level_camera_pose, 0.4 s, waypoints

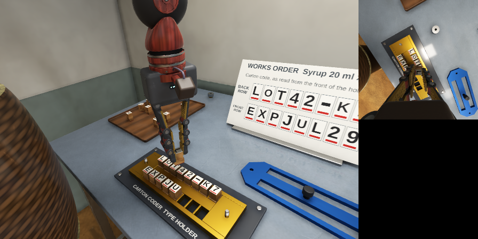R -29 262 345, -1 100 2, 92 0 39, 19. Base. Camera 370, -4 49 87, 100 9 0
R493566336499600502592500539019 B500500500

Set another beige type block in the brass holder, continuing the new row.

R495571320499600500569500572011
